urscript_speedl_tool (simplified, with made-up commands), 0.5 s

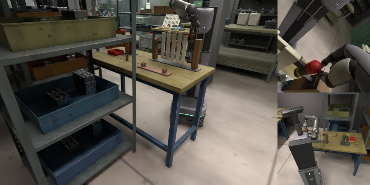R 427 201 1364, 1 100 0, 74 0 67, 0, tips 8 34 101, 14 47 103, 6 38 53, -8 36 47. Base. Camera 1273, 0 46 89, 100 -1 0

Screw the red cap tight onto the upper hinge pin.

speedl(in_tool([-0.008, 0.005, 0.001, -0.02, -0.02, 0.01]), a=5)
rq_move(255)
set_thumb([0.000, 0.002, 0.003])
set_index([0.001, -0.008, -0.001])
set_middle([0.000, 0.000, 0.000])
set_ring([0.000, 0.000, 0.000])
set_base([-0.001, 0.000, -0.002])
